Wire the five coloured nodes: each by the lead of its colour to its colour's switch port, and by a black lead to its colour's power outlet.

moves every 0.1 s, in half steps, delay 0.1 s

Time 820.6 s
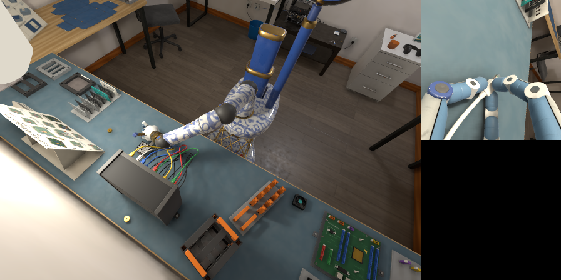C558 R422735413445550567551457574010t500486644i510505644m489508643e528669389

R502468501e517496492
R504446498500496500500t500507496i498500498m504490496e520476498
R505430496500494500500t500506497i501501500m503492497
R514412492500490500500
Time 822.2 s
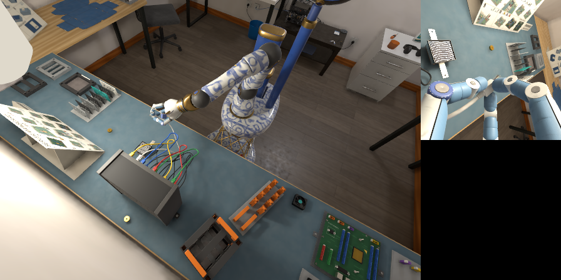C558 R451680392418557502474459587010t500486644i509505643m487507644e568617430

R544472454499456494500
R541474448499454494500t499508496
R538476446500454496500
R537478440500454496500
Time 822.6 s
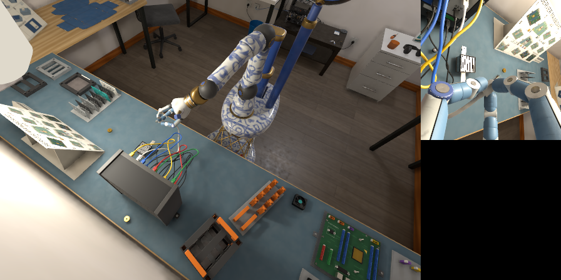C558 R460675380424560476446461574010t500487644i509505643m487507644e561613451

R536480438500454496500
R532482435500454496500
R528482431500454496500e449508525
R525488424500454496500e417516529
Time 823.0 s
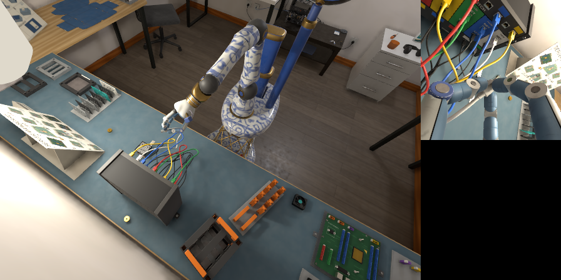C558 R467672366438563453423462552010t500487644i509505643m487507644e554614458

R520496418502454497500t499506497i496497498m508494496e391528525
R512506411502458497500t499508496i494496496m509493495e381540507
R506512405501460498500t499504498i498499499m506495497
R499520410501468498500t499506497i496498497m507494496
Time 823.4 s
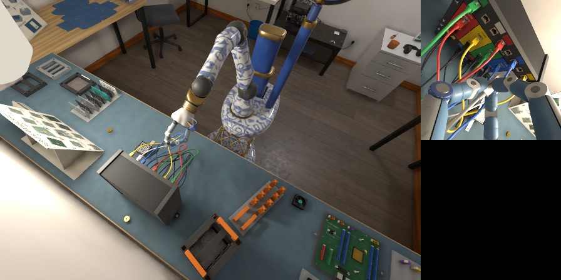C558 R470673347456565438410464525010t500487644i510505643m487508644e530622460

R491524422501476498500t499507496i494497496m508493495
R486524438498484499500t499508495i492496495m509492494
R484524450
R486518466499496502500t499508496
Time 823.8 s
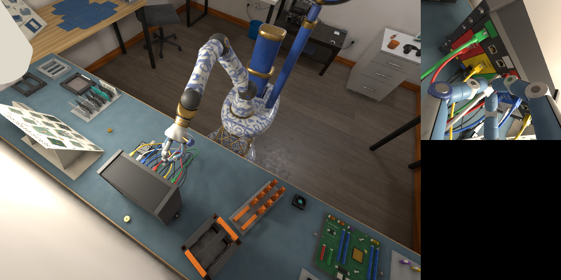C558 R467679333465566434407465513010t500487643i509505643m488508644e517630451

R490512478t499506497i495498497m507493496
R494506491t499504499i498499499m505495498
hold
R500500500i496498498m507495496
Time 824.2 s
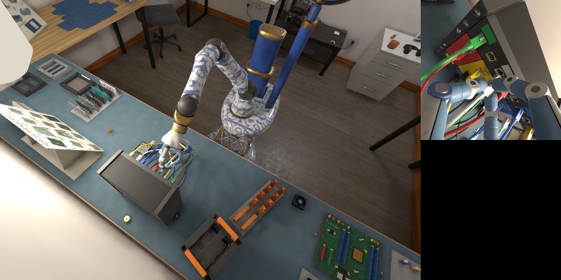C558 R466681330466566433407464512011t500486644i510505643m487508645e515632448

Rt500505498i495498498m508495496
hold
R497502493510502499500
R495506490519504500500
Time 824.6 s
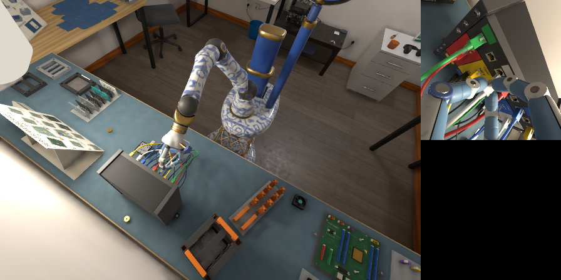C558 R466681330465568435407464512010t500486645i510505644m488508644e514633447

R496508488520504498500
R496506491517502499500
R496502491t500507497i493497496m509494495
R496502491t500509496i492496495m511493494
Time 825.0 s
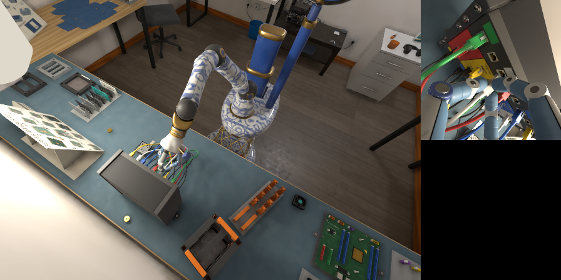C558 R465683328465575444407463509010t500486645i509505643m488508644e513635440

Rt500510495i490495494m512492493
Rt500509496
R498500499500500500500
hold
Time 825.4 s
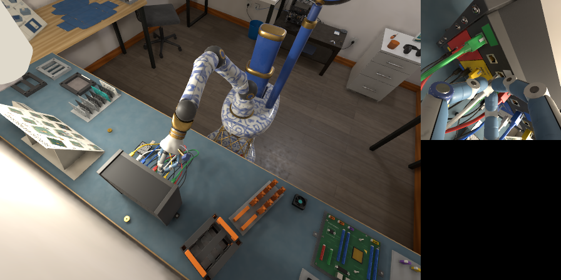C558 R465683327465575445407463509009t500487645i509505643m488508644e513635439

hold
R495502497498500496500
R494502494496502491500
hold
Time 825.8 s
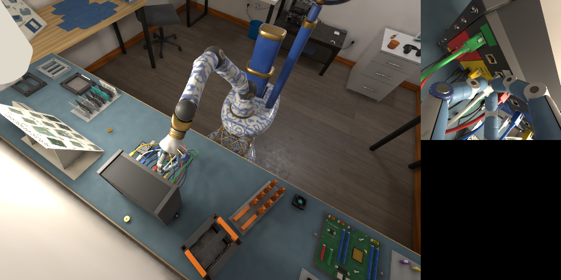C558 R464683327466576444406466510009t500486645i509504643m488507644e512636439

hold
hold
hold
R499502494
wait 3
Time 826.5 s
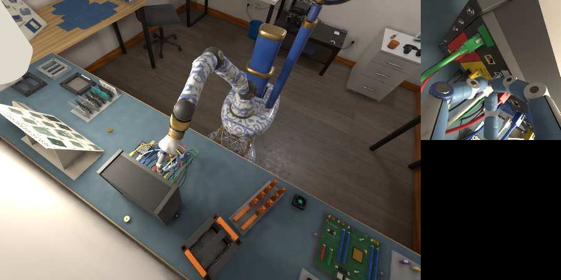C558 R464683327467576444406467511009t500486645i509504643m488507644e512636439

R499504494
R498504492
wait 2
R499504494498498499500
hold
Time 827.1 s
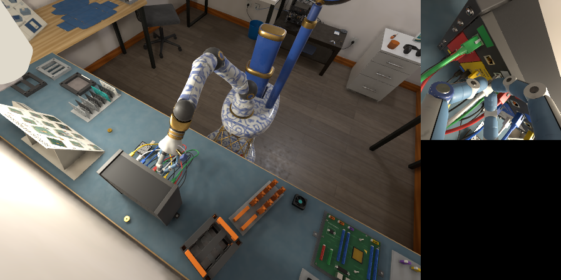C558 R464683327467576444406467511010t500486645i509505643m488507644e512637438

hold
hold
R500502493
hold
hold
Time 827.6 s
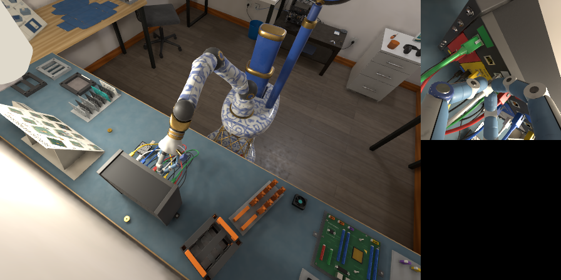C558 R464683326467576444406468511009t500486645i509505643m488507644e512637438

R500504496
hold
hold
R499502494
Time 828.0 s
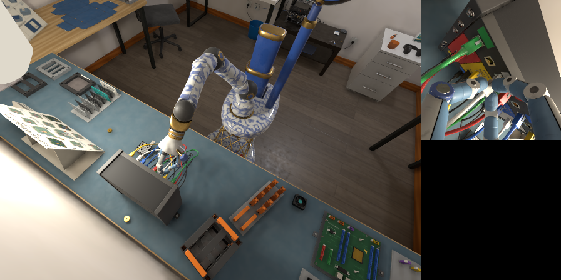C558 R465683326467576444406468511009t500486645i509505643m488507644e512637438

R497502493
R498502492
R496502491
hold
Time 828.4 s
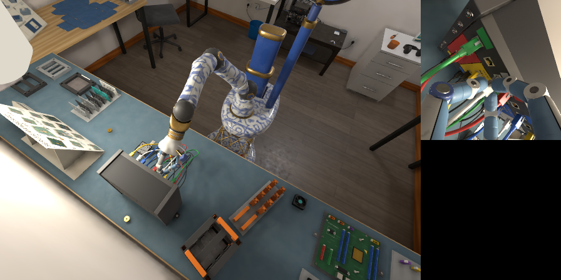C558 R464683326467576444406468511009t500486645i508505643m488507644e512637438

hold
hold
R499504494494500501500
R497504493492498505500
R497502493490498505500
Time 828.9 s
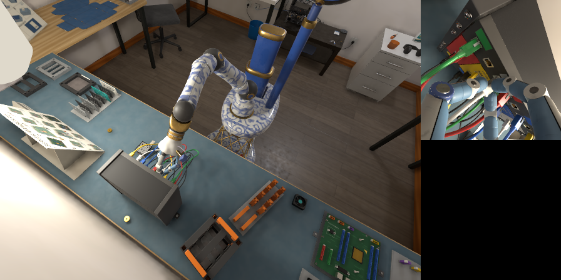C558 R464683326466575443406467512009t500486645i508505643m487507644e512637438

R496502491490498505500
R496502491490498505500
R495502490490498505500
R495502490490498505500
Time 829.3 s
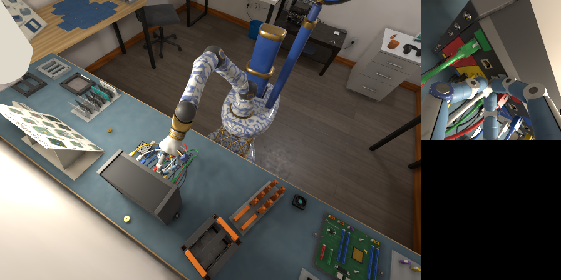C558 R464683325464570439408464514009t500486645i508505643m487506644e513635441

R496504491491498504500
hold
hold
R495504492497498501500
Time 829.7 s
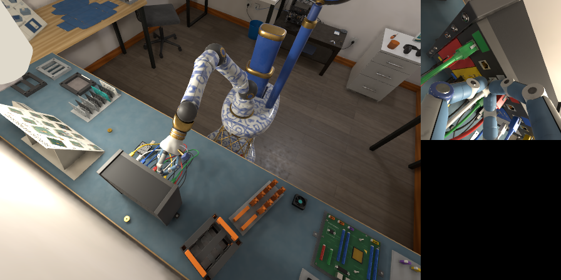C558 R464682325462567436408463515007t500486645i505503641m487506644e514634442

hold
hold
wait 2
R497504493i496498498m513494494
R500504496t500504498i502501502m507498498
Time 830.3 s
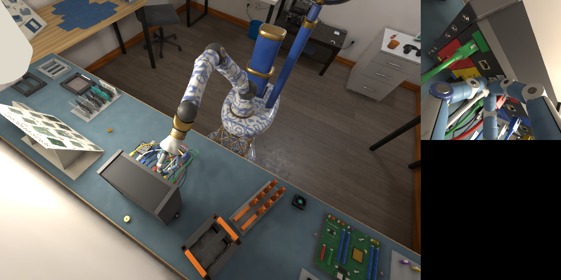C558 R464682325462566436409462515007t500486645i505503641m487506644e514634442

R501504498t500497500i509505504m499502501
R502504501499500502500t500494501i512507505m496503502
R504506505502502508500m495503502
R506510509506502518500t500497501m494504502
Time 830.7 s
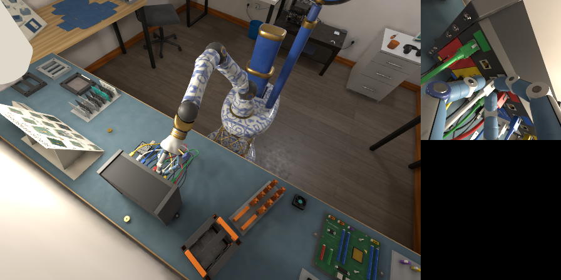C558 R464683325460566436410460515019t500481646i515509646m488509645e516632442

R507514511507502523500
R506514513508504521500m491501503
R504510512506504513500m489500503
R500504507502502504500m488499503
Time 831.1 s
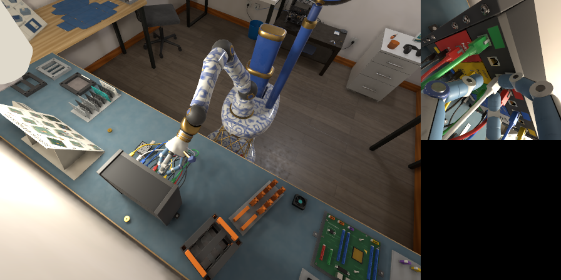C558 R466685327450562440417447514022t500480647i517510646m487511646e523628440

Rm488499502
Rt500503500i498499500m495497502
Rt500505500i496498500m500496501
Rt500505500m501497501
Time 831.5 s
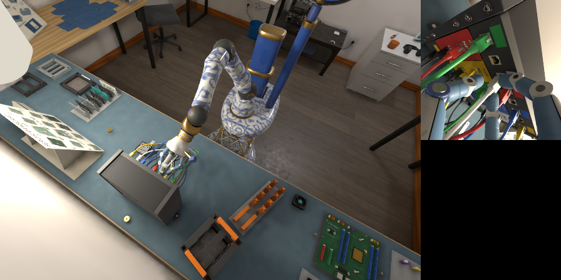C558 R465685327450562440417446514019t500482647i516510647m488510646e523627440

Rt500505500i501500500m502496500
Rt500505500m498498500
R499504502t500505500
Rt500506497i490495496m506494496
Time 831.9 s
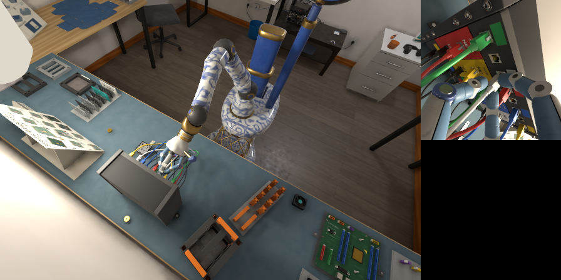C558 R465685328450562440417447514016t500487647i518509647m489509646e523627440

Rt500507496i487494495m509492495
Rt500505497i489494496m508492496
Ri490495496m506493497
Rm506494497
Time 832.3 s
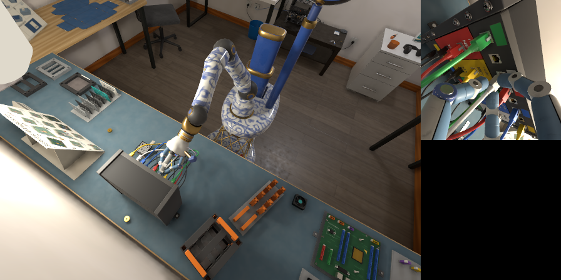C558 R465685328450562440417447514014t500487646i517509647m490508646e524627440

hold
hold
R498498499
R499494497
R498496496
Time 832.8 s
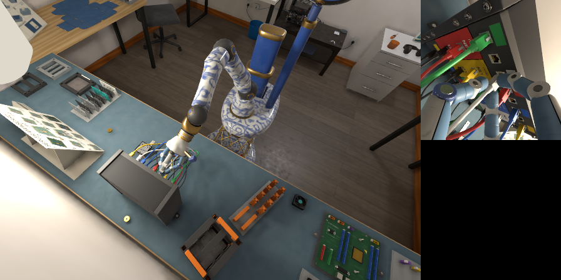C558 R465684327450562440417447514013t500487647i515508646m490507646e523627440

R494500494
R492502490
R491502488
R489502487
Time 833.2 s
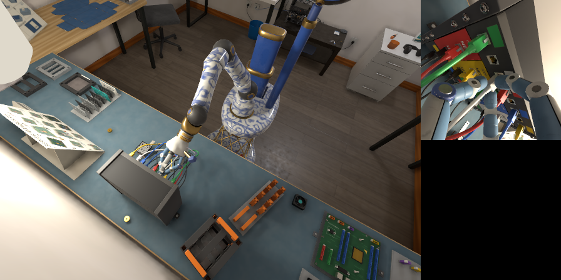C558 R465684327450563440416447514012t500485647i513506645m488506647e523628440

R489504487
R488506485i494498498m510496495
R488506485t500509496i494498498m512495494
Rt500510495i494498498m513495493
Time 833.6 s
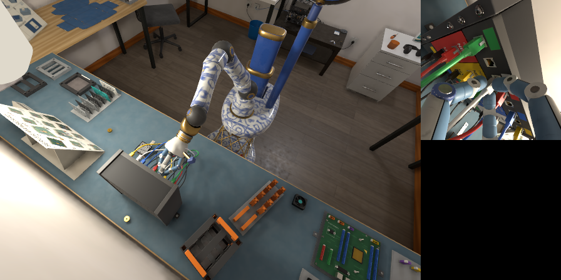C558 R464683325450562440417447515011t500485647i509504643m486505647e522629438

Rt500511495i495498498m515494493
Ri494497498m516494492
Rt500512494i493497497m517493491
Rt500513494i492496497m518493491
Rt500513493i491496496m519492490
Rt500514493i490495495m520492489
R494506491t500515492m521491488
R495504492t500516492i488494494m522490487
R497502493i488494493m523490486
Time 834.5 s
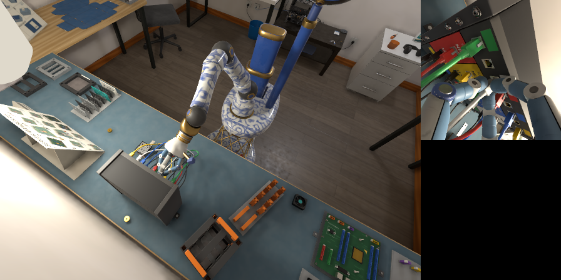C558 R464683325450562440417447515009t500487646i508504642m486505647e522629438

R497500493t500517491i487493492m524489485
hold
hold
R497500493
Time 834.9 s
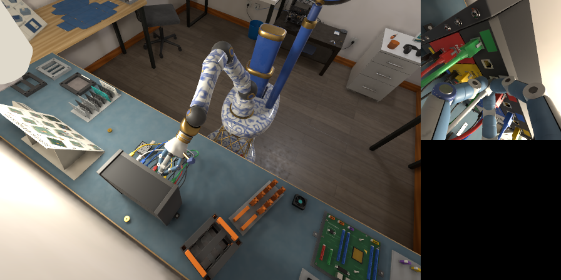C558 R464683325450563440417447514009t500487646i507504642m486505647e522629438

R497498493
R495496492
hold
hold
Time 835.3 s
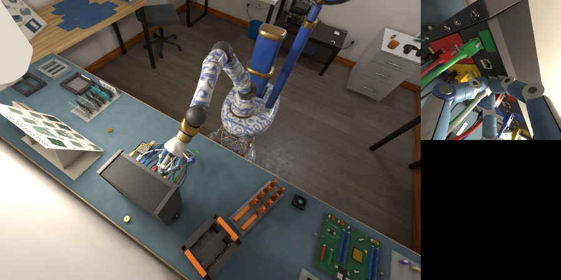C558 R464682325450563441417447514008t500487646i506503642m486505647e521629438

hold
Rt500509496i494497497m513494494
R499500497t500501500i500500501m501500500
R500500500t500499500i501501500m499500500
R501500503t500499500i502501500m499501500
R502502508494500499500t500498499i503501500m499501499
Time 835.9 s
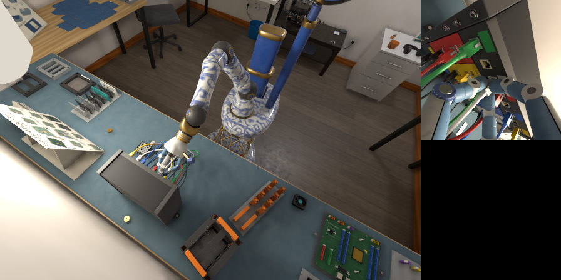C558 R464682325450563440417447514011t500485647i506503642m483506648e522629439

R503506511487498494500t500498499i503502500m498501499
R503508514485498493500t500496499i502501500m496501499
R502510513485500493500t500497500
R501510510491500495500t500499500m492499501
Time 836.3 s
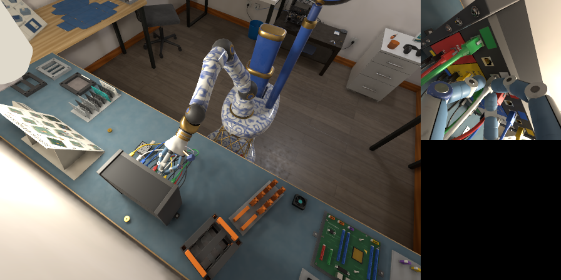C558 R465683327452559435415451518014t500482646i509504642m487509645e523627442

Rt500499500i503502502m491499502
Ri504503503m490500503
Rt500502501i504503504m495500503
Rt500504501i500501503m499498502
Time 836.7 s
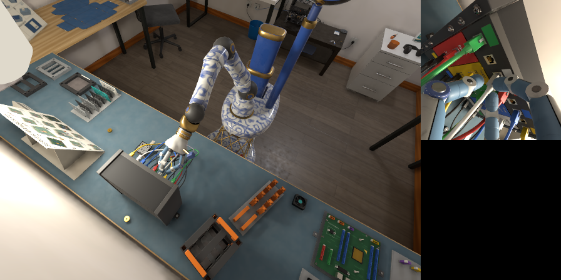C558 R465684327453558433414452519017t500481646i512506644m487509645e523627443

Rt500505500m500497501
Rt500506499i496498500m501497501
Rt500506500i500500499m501497501
Ri500500499m501496501
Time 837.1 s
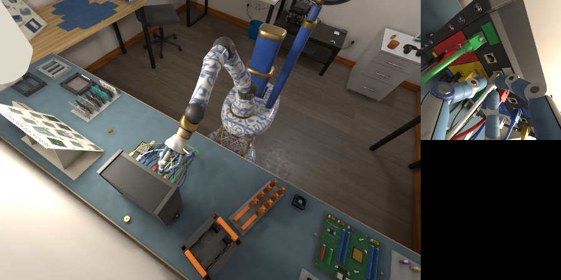C558 R465684328453558433414452519012t500487647i513507647m491509646e523627443

Rt500504498i492496497m503495498
Rt500506496i489494496m505493496
Rm505493496
hold
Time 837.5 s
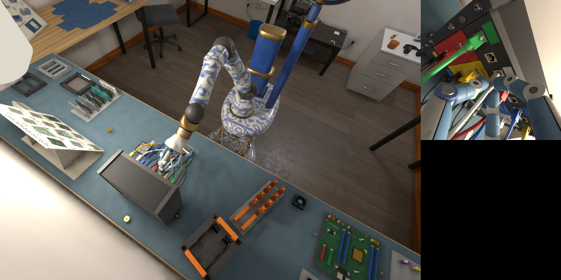C558 R465684328453558433414453519007t500488646i510506646m492508646e523627443

hold
R499498497
R499496494
R497496493
R496498491
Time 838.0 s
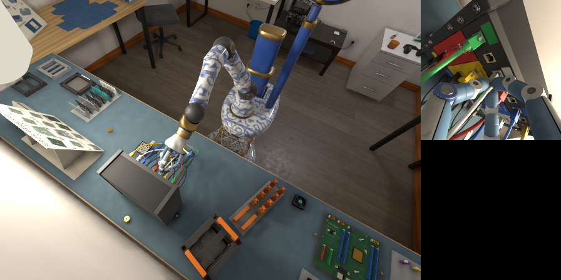C558 R465683328453558434414453519006t500488646i509504646m491506646e523627443

R495500490
R494502487
R492502486
R491502485
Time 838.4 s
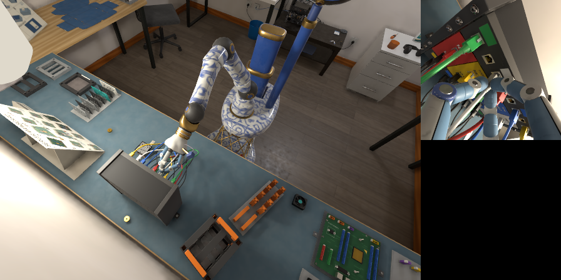C558 R465683327453558434414453519006t500487646i508504645m490505646e522628443

R490502482
R488504481
hold
hold
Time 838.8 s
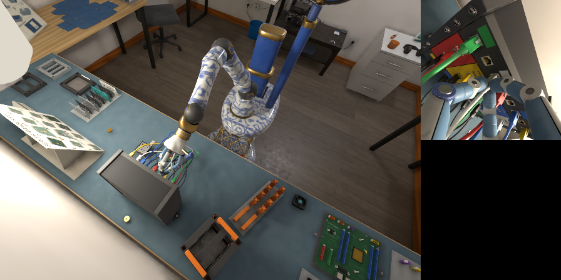C558 R464683326453559434414453519007t500486647i507503645m489504646e521628442

hold
R497502493
R502500501
R504500505
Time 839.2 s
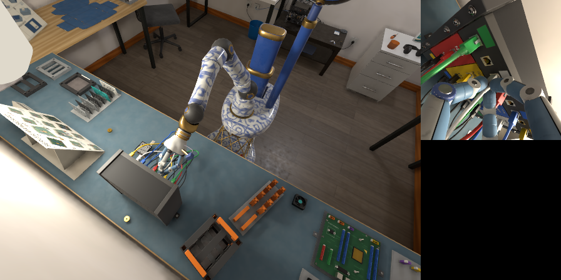C558 R464683327453558434414453519006t500487646i507504645m489505646e522628443

R505498508
Rt500506498
R502500504m507496496
R502500504t500506498i494496497m508495496
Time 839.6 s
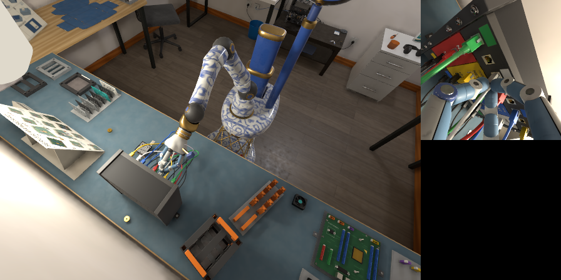C558 R465683327453558433414453519004t500489646i507504645m491506646e523627443

Rt500507497i493495496m509494495
Rt500507496
R500500500t500503497i496497497m506496496
R498500499t500497500i503501500m499500499
R501500498500500500500t500494500i508504501m494502500
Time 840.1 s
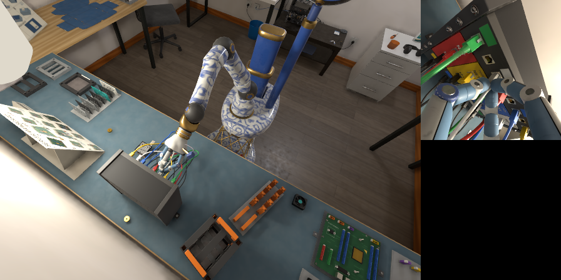C558 R465683327453558433414453519004t500489646i507504645m491506646e523627443

Rt500494501i509505502m494503501
R500500500m493503501
hold
Ri501500500m494502501
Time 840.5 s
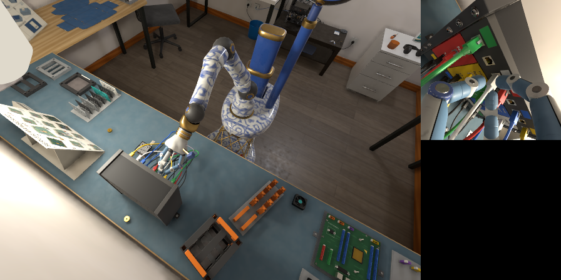C558 R465683327453558433414453519017t500483647i515509647m488508646e523627443

R498500503494500499500m493502502
R497502505489500495500t500504500i497498500m497500502
Rt500506500i495497500m501499502
R498504503t500506500m501498501
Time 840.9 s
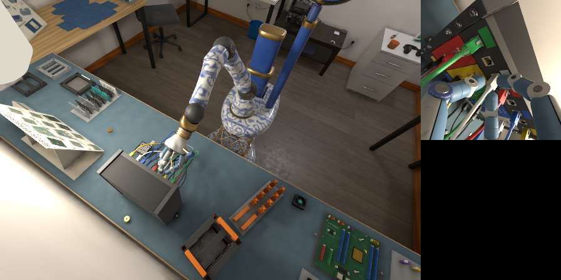C558 R465683327454555430413455521015t500485647i514508647m488508646e524627444

Rt500506500i495497500m502497501
R500502500498500499500t500506500i495497500m498499501
Rt500500499i495497499m498499500
Ri495497500
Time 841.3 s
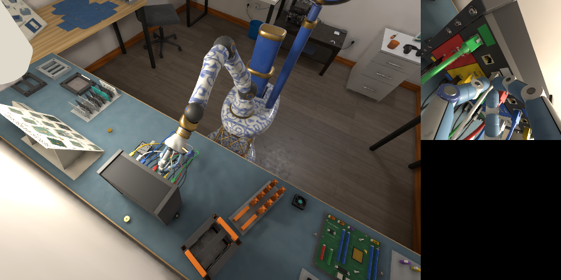C558 R465683328454555430413455522006t500490648i509505647m491508647e524626444

Rt500508497i493496496m506494497
Rt500510497i492496495m507494496
Rm507494496
Rt500509496i492495494m508493495
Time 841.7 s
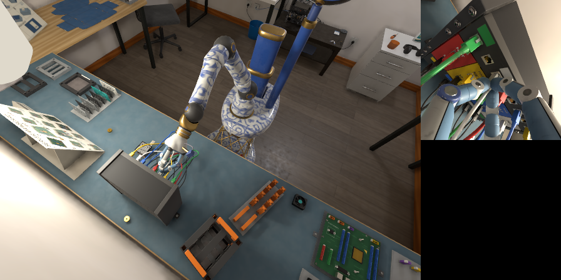C558 R465683328454555430413456522003t500492647i506504646m491508646e524626444

Rt500509495i491494494m509492494
Rt500510495i490494494m510491494
Rt500511494i489493493m511491493
R497500498t500512494i488493492m512490492
R496500495t500513493i487492491m513489491
Ri486492491m514489491
R498502496t500514492i485492490m516489490
